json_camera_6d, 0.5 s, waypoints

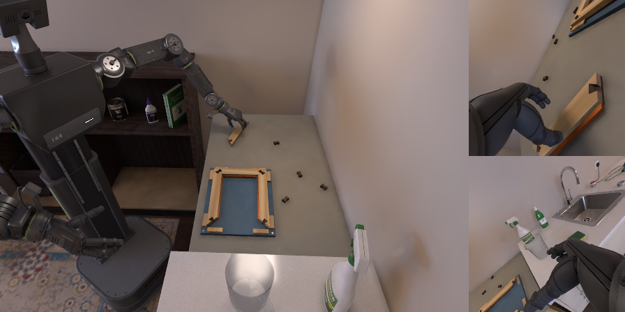R -285 159 630, 63 -10 77, 60 69 -41, 81, tips 13 -10 103, 18 89 104, 3 90 105, -11 90 102, -24 88 86. L 17 -152 1435, 24 58 78, -90 -16 40, 51, tips 12 -8 105, 20 -71 105, 5 -71 105, -9 -34 56, -18 -33 50. Base. Camera 881, -1 -75 -66
{"right": {"position": [-0.285, 0.159, 0.630], "rotation": [0.485, -0.720, -0.497, 0.602, 0.687, -0.407], "gripper": 0.081, "thumb": [0.013, -0.010, 0.103], "index": [0.018, 0.089, 0.104], "middle": [0.003, 0.090, 0.105], "ring": [-0.011, 0.090, 0.102], "little": [-0.024, 0.088, 0.086]}, "left": {"position": [0.017, -0.152, 1.435], "rotation": [-0.357, 0.798, -0.486, -0.902, -0.159, 0.401], "gripper": 0.051, "thumb": [0.012, -0.008, 0.105], "index": [0.020, -0.071, 0.105], "middle": [0.005, -0.071, 0.105], "ring": [-0.009, -0.034, 0.056], "little": [-0.018, -0.033, 0.050]}, "base": [0.000, 0.000, 0.000]}

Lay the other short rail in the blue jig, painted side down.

{"right": {"position": [-0.285, 0.159, 0.630], "rotation": [0.486, -0.719, -0.498, 0.602, 0.688, -0.406], "gripper": 0.081, "thumb": [0.013, -0.010, 0.103], "index": [0.018, 0.089, 0.104], "middle": [0.003, 0.090, 0.105], "ring": [-0.011, 0.090, 0.102], "little": [-0.024, 0.088, 0.086]}, "left": {"position": [0.013, -0.141, 1.455], "rotation": [-0.363, 0.802, -0.475, -0.897, -0.163, 0.410], "gripper": 0.051, "thumb": [0.012, -0.008, 0.105], "index": [0.020, -0.071, 0.105], "middle": [0.005, -0.071, 0.105], "ring": [-0.009, -0.034, 0.055], "little": [-0.017, -0.033, 0.050]}, "base": [0.000, 0.000, 0.001]}
